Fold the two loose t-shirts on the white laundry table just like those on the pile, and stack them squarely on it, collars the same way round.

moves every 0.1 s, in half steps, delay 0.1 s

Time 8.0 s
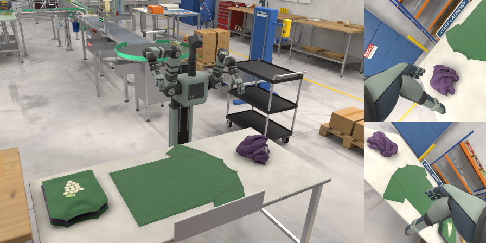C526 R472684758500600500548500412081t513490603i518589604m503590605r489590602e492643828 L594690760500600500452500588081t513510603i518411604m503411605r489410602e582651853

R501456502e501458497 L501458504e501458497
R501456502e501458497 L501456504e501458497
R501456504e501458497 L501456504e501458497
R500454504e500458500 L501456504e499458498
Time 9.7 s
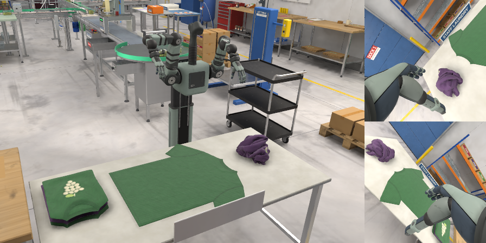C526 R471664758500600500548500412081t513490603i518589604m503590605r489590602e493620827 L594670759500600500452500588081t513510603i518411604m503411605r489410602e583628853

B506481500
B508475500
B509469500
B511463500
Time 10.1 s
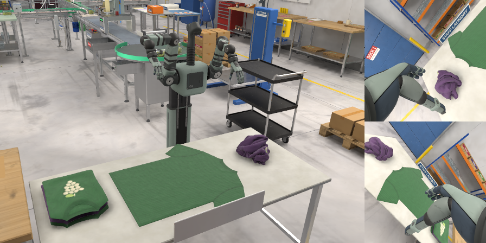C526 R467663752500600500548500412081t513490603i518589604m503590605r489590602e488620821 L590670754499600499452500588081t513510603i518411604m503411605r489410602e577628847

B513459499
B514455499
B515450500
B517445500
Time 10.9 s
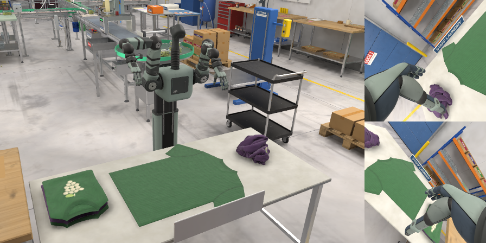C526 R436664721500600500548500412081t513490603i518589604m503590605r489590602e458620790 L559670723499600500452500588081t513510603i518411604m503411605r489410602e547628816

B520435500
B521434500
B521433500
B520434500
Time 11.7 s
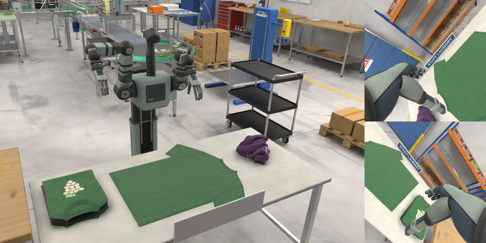C526 R395664680500600500547500412081t513490603i518589604m503590605r489590602e417620749 L518670681500600500452500588081t513510603i518411604m503411605r489410602e507628775

B517446500
B515449500
B514453500
B513458500
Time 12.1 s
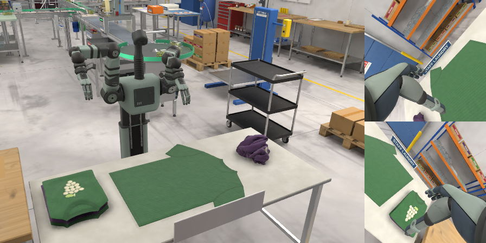C526 R378664663500600500547500412081t513490603i518589604m503590605r489590602e400620732 L501670664500600500452500588081t513510603i518411604m503411605r489410602e490628758

B512463499
B510469499
B508474500
B506480500
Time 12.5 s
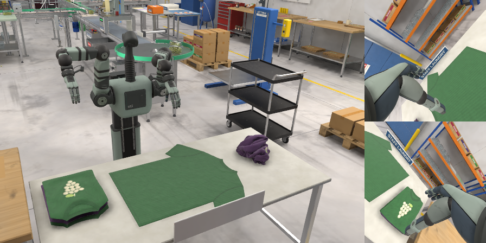C526 R366664650500600500547500412081t513490603i518589604m503590605r489590602e389620720 L489670651500600500452500588081t513510603i518411604m503411605r489410602e478628746

B504486500
B502493500
hold
hold
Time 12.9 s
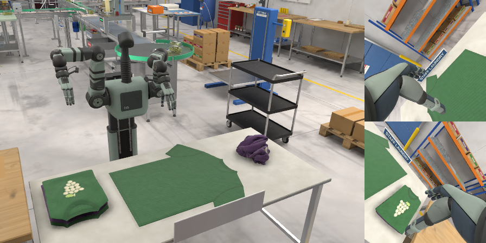C526 R361664646500600500547500412081t513490603i518589604m503590605r489590602e384620716 L484670647500600500452500588081t513510603i518411604m503411605r489410602e474628741

hold
hold
hold
hold
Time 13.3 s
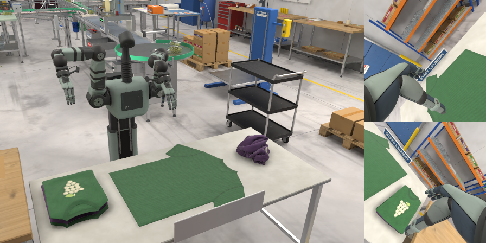C526 R362663646500600500547500412081t513490603i518589604m503590605r489590602e384620715 L485670647499600499452500588081t513510603i518411604m503411605r489410602e473628741

B505500500
B514500500
R505498502 L505500502 B524500500
B534500500
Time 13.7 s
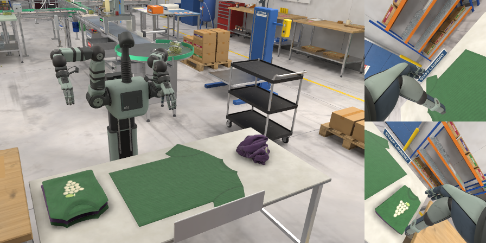C526 R362663645500600500547500412081t513490603i518589604m503590605r489590602e385620713 L485669646500600499452501588081t513510603i518411604m503411605r489410602e475628739

B543500500
B549500500
B553500501
B554500501
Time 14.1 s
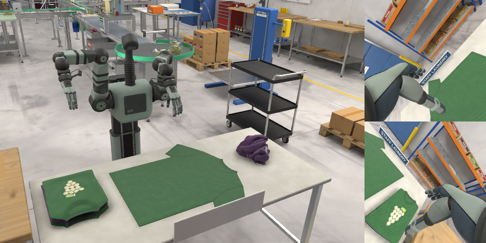C526 R371664629500600500547500412081t513490603i518589604m503590605r489590602e393620698 L494670630500600500452500588081t513510603i518411604m503411605r489410602e483628724

B553500500
B550500500
B546500500
B539500500
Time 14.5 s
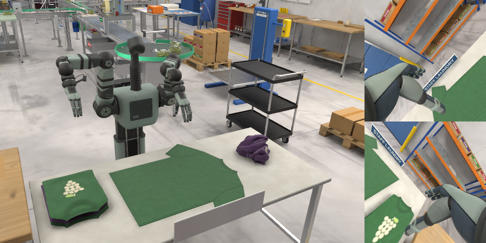C526 R382664609500600500547500412081t513490603i518589604m503590605r489590602e404620679 L505670610500600500452500588081t513510603i518411604m503411605r489410602e493628704

B530500500
B520500500
hold
hold
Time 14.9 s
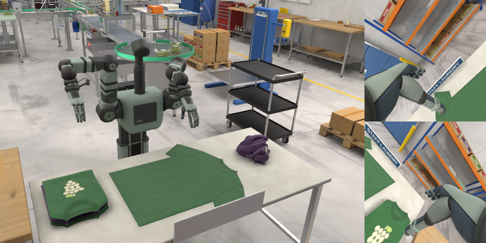C526 R388664597500600500547500412081t513490603i518589604m503590605r489590602e410620667 L511670598499600500452500588081t513510603i518411604m503411605r489410602e500628693

hold
hold
hold
hold
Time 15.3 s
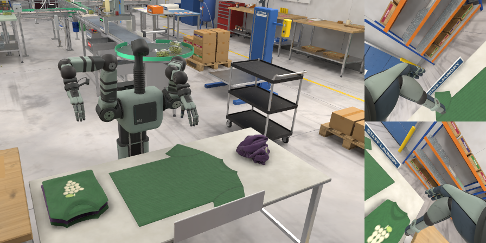C526 R387663599500600500547500412081t513490603i518589604m503590605r489590602e410620667 L510669600500600499452501588081t513510603i518411604m503411605r489410602e500628693

hold
hold
hold
hold
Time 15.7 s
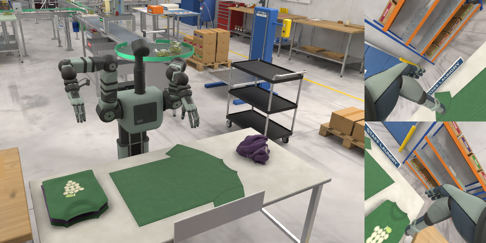C526 R388664597500600500547500412081t513490603i518589604m503590605r489590602e410620667 L511670598499600500452500588081t513510603i518411604m503411605r489410602e500628692

hold
R514512493t500502501i500498501m500497500r500497500e510502498 L515514501t500498501i500502501m500503500r500503500
R530528484t500506501i500494501m500494500r500494500e523504498 L530530500t500494501i500506501m500506500r500506500
R548546475t500509501i500491501m500491500r500491500e540510487 L548548501t500491501i500509501m500509500r500509500
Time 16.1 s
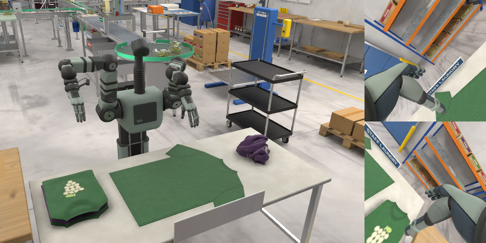C526 R389664597500600500547500412081t513490603i518589604m503589605r489589602e411620667 L512671599500600500452500588081t513510603i518411604m503411605r489410602e501628692

R560558471t500511500i500490500m500489500r500490500 L560560501t500489500i500510500m500511500r500510500
R565564467t500511500i500490500m500489500r500489500 L565566501t500489500i500510500m500511500r500511500
R564564465t500511500i500489500m500489500r500489500 L562566500t500489500i500511500m500511500r500511500
R562564466t500511500i500489500m500489500r500489500 L562566500t500489500i500511500m500511500r500511500
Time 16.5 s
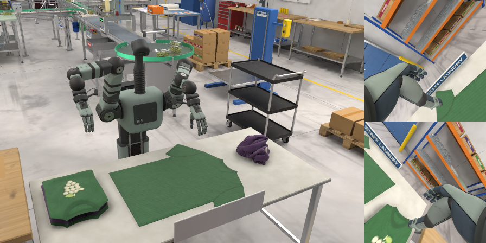C526 R400676590500600500548500412063t513502604i518577605m503577605r490578602e420623663 L523683598499600500452500588062t513498604i518423605m503423605r490422602e510630691

R560564467t500505500i500499500m500499500r500495500 L560566501t500495500i500501500m500501500r500506500
R562564466t501514499i500494500m500497500r500495500e539524473 L560566501t501486499i500506500m500503500r500505500
R562566466t500501500i500498500m500498500r500498500e523516483 L562566500t500499500i500502500m500502500r500501500
R562566466t500502500i500495500m500495500r500497500e513512484 L562566500t500498500i500505500m500505500r500503500
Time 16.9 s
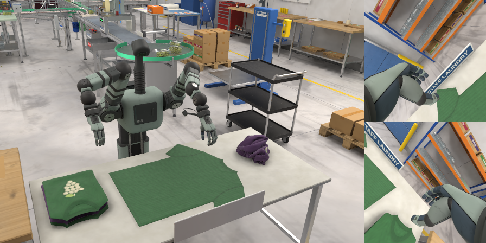C526 R413690582500600500548500412045t513512604i518569606m503570605r490568602e429628657 L536697597499600500452500588045t513488604i518431606m503430605r490432602e519635690

R562566466t500504500i500497500m500498500e509512479 L560566501t500496500i500503500m500502500
R560566467t501516497i500491499m500496499e515518473 L559564499t501484497i500509499m500504499
R560566467t500501500i500499500m500499500e510516469 L559566499t499500500i500501500m500501500
R560568467t499495500i500502500m500499500e497512465 L559568499t499505500i500498500m500501500
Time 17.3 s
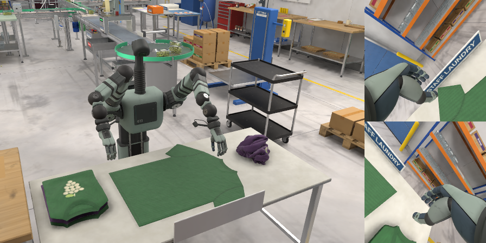C526 R427705575500600500548500412033t513519604i518563605m503566605r490566602e432631653 L549711597499600499452500588033t513481604i518437605m503434605r490435602e528642687

R558568467498498501500e487512460 L557568498
R555572469e489518455 L552570497
R553572470e505530451 L551570498
R550576473e512538446 L548572497501500497500
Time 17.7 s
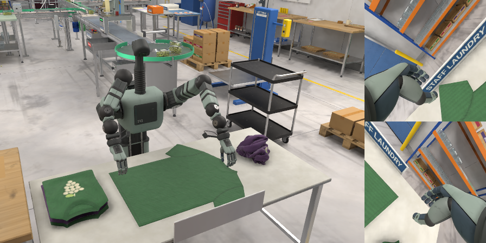C526 R439720567500600500548500412037t512515604i518564605m503565605r490565602e430634645 L562726596499600499452500588037t512485604i518436605m503435605r490435602e535651683

R547580476e512544446 L545574496
R541584478e517552449 L538576494
R534588483e524560450 L532578494
R531588486 L529578493
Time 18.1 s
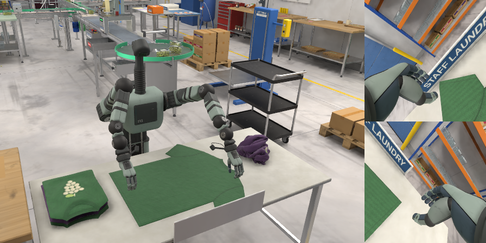C526 R450737561500600500548500412038t512515604i518565605m503565605r490565602e433643634 L572742594500600500452500588038t512485604i518435605m503435605r490435602e539663678

R529590487 L527580492
R529592487 L524580491
R525588486498500501500 L521576494
R516574492 L516560496
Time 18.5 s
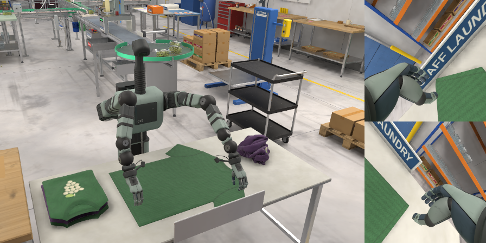C526 R457757558500600500548500412038t512515604i518565605m503565605r490565602e438656625 L578759592500600500452500588038t512485604i518435605m503435605r490435602e541678673

R507552497 L508538499
R503526501 L501516502
hold
R499498503500500500500
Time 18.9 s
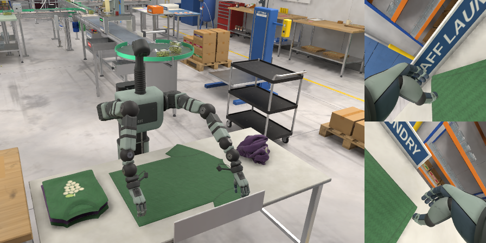C526 R460769557500600500548500412038t512515604i518565605m503565605r490565602e440665621 L581769591500600500452500588038t512485604i518435605m503435605r490435602e541688671

hold
hold
hold
hold
